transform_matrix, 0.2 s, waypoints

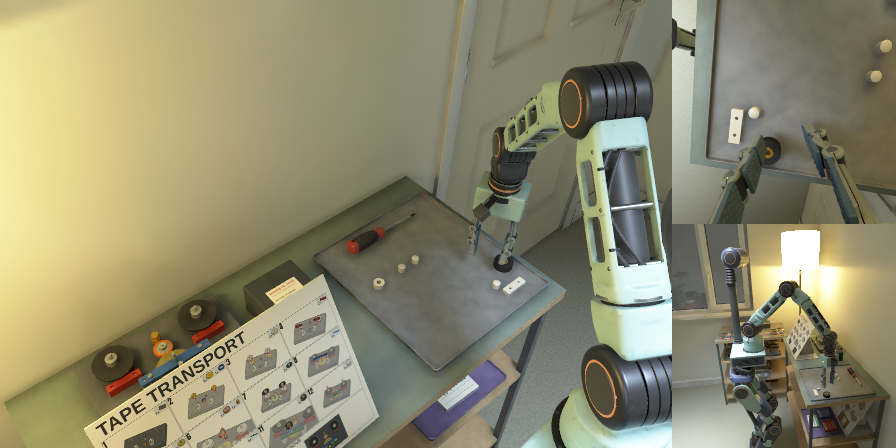R 448 -277 69, 0 0 -100, 91 42 0, 52. Base. Camera -59 577 1056, 55 -46 -70, -65 -76 0
matrix: -0.419 0.908 0.003 0.448 0.908 0.419 -0.003 -0.277 -0.004 0.002 -1.000 0.069; gripper: 0.052
base: 0.000 0.000 0.000

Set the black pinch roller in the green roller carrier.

matrix: -0.372 0.928 0.004 0.434 0.928 0.372 -0.002 -0.309 -0.004 0.003 -1.000 0.061
